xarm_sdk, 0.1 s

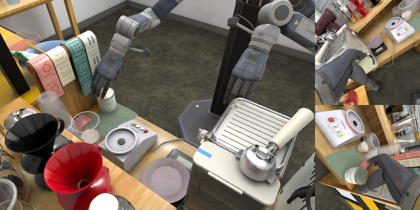R 606 -298 123, 9 -31 -95, 96 28 0, 96, tips 15 -8 124, 21 102 125, 4 103 125, -12 103 122, -27 98 105. L 471 146 233, 0 0 -100, -100 0 0, 96, tips 15 12 123, 21 -106 124, 4 -106 125, -13 -107 122, -28 -104 102. Camera 1044 254 706, -57 -41 -71, -58 81 0
right.set_servo_cartesian([605.9, -298.0, 123.3, -180.0, 19.1, 106.1])
right.set_gripper_position(849)
right.move_thumb(14.9, -8.4, 124.2)
right.move_index(21.2, 102.2, 125.4)
right.move_middle(4.0, 102.7, 125.3)
right.move_ring(-12.5, 102.6, 121.7)
right.move_little(-27.1, 98.4, 105.3)
left.set_servo_cartesian([471.0, 146.2, 232.6, 179.9, 0.0, -90.0])
left.set_gripper_position(850)
left.move_thumb(15.1, 12.0, 123.1)
left.move_index(21.1, -105.7, 124.2)
left.move_middle(4.0, -106.2, 125.3)
left.move_ring(-12.5, -106.9, 121.5)
left.move_little(-28.1, -104.4, 102.2)

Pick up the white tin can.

right.set_servo_cartesian([606.1, -298.7, 121.5, -180.0, 19.0, 106.1])
right.set_gripper_position(847)
right.move_thumb(15.0, -8.6, 124.4)
right.move_index(21.1, 102.4, 125.5)
right.move_middle(3.9, 102.7, 125.3)
right.move_ring(-12.6, 102.7, 121.6)
right.move_little(-27.9, 101.7, 103.3)
left.set_servo_cartesian([471.3, 145.4, 232.1, 180.1, -0.4, -90.0])
left.move_thumb(15.1, 11.0, 123.1)
left.move_index(21.1, -104.7, 124.2)
left.move_middle(4.0, -105.2, 125.3)
left.move_ring(-12.5, -105.9, 121.6)
